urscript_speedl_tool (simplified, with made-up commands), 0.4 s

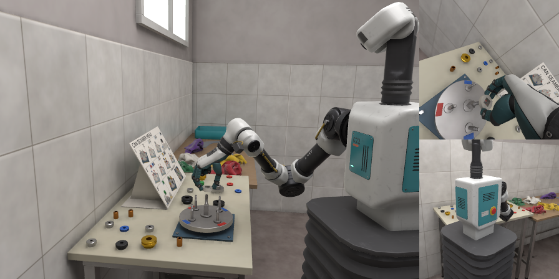R 1 378 1051, 0 99 11, -100 1 -8, 30, tips 15 25 124, 24 70 125, 6 69 125, -10 43 56, -22 41 51. Base. Camera 1379, 0 20 98, 100 -2 0

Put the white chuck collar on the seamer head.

speedl(in_tool([0.006, 0.006, 0.013, 0.00, 0.00, -0.07]), a=5)
rq_move(217)
set_thumb([0.000, 0.000, 0.000])
set_index([0.000, 0.000, 0.000])
set_middle([0.000, 0.000, 0.000])
set_ring([0.000, 0.000, 0.000])
set_little([0.000, 0.000, 0.000])
set_base([0.000, 0.000, 0.000])
